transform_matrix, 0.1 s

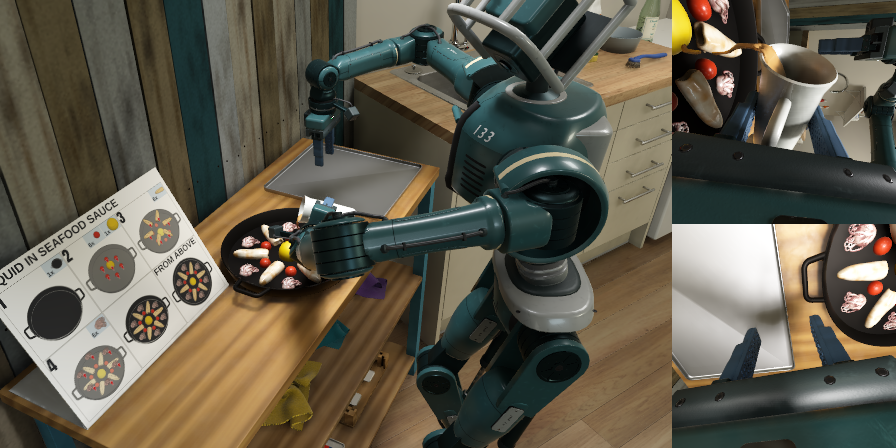R 417 -353 155, -1 0 -100, 33 94 0, 57. L 405 -142 116, -10 -97 -23, -29 -19 94, 56. Base. Camera 334 1002 871, 3 -83 -56, -100 -4 -1
right matrix: -0.942 0.335 -0.010 0.417 0.335 0.942 0.002 -0.353 0.010 -0.002 -1.000 0.155; gripper: 0.057
left matrix: 0.953 -0.285 -0.101 0.405 -0.160 -0.193 -0.968 -0.142 0.257 0.939 -0.230 0.116; gripper: 0.056
base: 0.000 0.000 0.000

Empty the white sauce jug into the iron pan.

right matrix: -0.942 0.335 -0.009 0.417 0.335 0.942 0.002 -0.353 0.009 -0.001 -1.000 0.156
left matrix: 0.965 -0.236 -0.113 0.405 -0.160 -0.191 -0.968 -0.142 0.207 0.953 -0.222 0.116; gripper: 0.046
